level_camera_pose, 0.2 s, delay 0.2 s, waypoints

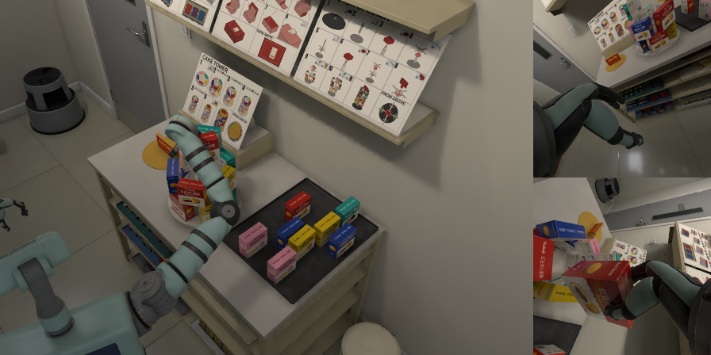R -214 996 1213, 51 83 23, -41 0 91, 41, tips 13 12 104, 18 65 105, 3 65 105. L -830 1164 999, 18 98 -8, -41 0 -91, 61, tips 12 -3 104, 18 -76 105, 3 -76 105. Base. Camera 1417, 1 69 72, 100 -1 0
R447749553551583523459500591041t500500500i500500500m500500500 L292791500518598492459500409061t500500500i500500500m500500500 B500500500

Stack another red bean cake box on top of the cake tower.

R448749553551583523459500591026t500515498i500492499m500494499 L294790500518598492459500409061t500501500
